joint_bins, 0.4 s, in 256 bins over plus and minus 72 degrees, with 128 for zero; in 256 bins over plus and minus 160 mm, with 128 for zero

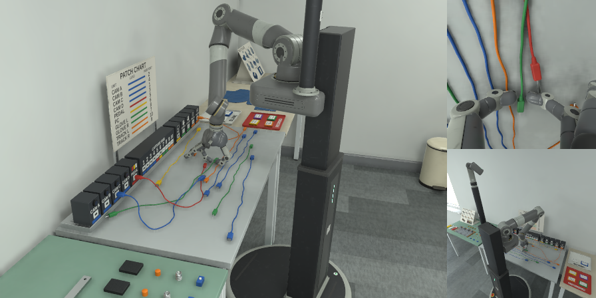R joints 22 72 28 132 -144 48 103, 381 38 6, 11 -9 -99, 99 11 10, 16, tips 0 -21 157, 30 125 157, 0 19 160, -30 124 157. Torso joints 949. Base. Camera -506 1522 820, 45 -80 -40, -87 -50 1

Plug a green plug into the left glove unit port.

128 128 128 128 128 128 128 12 128 131 128 128 128 128 128 124 128 128 128 128 128 128 128 128
